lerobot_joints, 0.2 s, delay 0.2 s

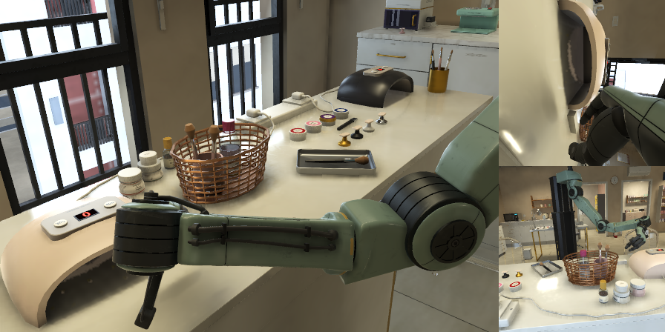R joints -7 37 65 -63 -103 18, 658 -128 73, -56 -56 -61, 71 -70 0, 24, tips 20 26 148, 20 86 150, 8 52 89, -13 49 80. Torso joints 578. Camera 597 495 493, -4 -91 -41, -100 6 -4
{"j1.pos": -7.4, "j2.pos": 36.8, "j3.pos": 64.9, "j4.pos": -62.5, "j5.pos": -103.2, "j6.pos": 18.3, "grip.pos": 21, "thumb_x.pos": 19.8, "thumb_y.pos": 25.9, "thumb_z.pos": 148.3, "index_x.pos": 19.5, "index_y.pos": 86.4, "index_z.pos": 150.1, "middle_x.pos": 8.3, "middle_y.pos": 52.5, "middle_z.pos": 89.0, "ring_x.pos": -13.4, "ring_y.pos": 48.6, "ring_z.pos": 79.7, "t1.pos": 578.4}

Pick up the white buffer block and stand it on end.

{"j1.pos": 0.0, "j2.pos": 30.6, "j3.pos": 86.8, "j4.pos": -47.5, "j5.pos": -101.3, "j6.pos": 16.7, "grip.pos": 21, "thumb_x.pos": 19.6, "thumb_y.pos": 25.7, "thumb_z.pos": 148.3, "index_x.pos": 19.3, "index_y.pos": 86.0, "index_z.pos": 149.7, "middle_x.pos": 8.2, "middle_y.pos": 52.6, "middle_z.pos": 89.3, "ring_x.pos": -13.4, "ring_y.pos": 48.6, "ring_z.pos": 79.5, "t1.pos": 578.4}
